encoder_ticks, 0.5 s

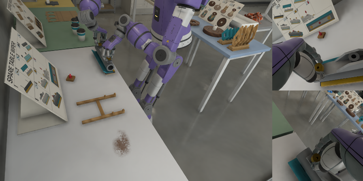R joints 73 36 -93 93 87 -103 -145, 320 -184 874, 0 0 -100, -90 -44 0, 21, tips 15 28 125, 24 64 125, 6 64 126, -10 40 66. L joints 27 14 -65 116 -17 -104 78, 319 -5 874, 0 0 -100, -95 -30 0, 20, tips 15 -28 124, 24 -63 126, 6 -64 126, -10 -40 66. Torso joints 523. Base. Camera 615 851 1428, -39 -64 -66, -90 43 11
2883,2456,985,3110,3032,881,398,21,15,28,125,24,64,125,6,64,126,-10,40,66,2356,2206,1308,3366,1853,864,2930,20,15,-28,124,24,-63,126,6,-64,126,-10,-40,66,523,0,0,2048

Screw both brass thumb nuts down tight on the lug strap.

2857,2488,1038,3083,3095,924,519,4,16,44,120,22,59,123,5,57,122,-10,40,61,2388,2292,1285,3416,1946,990,2814,4,16,-40,121,23,-57,124,6,-58,123,-10,-40,62,522,0,0,2048
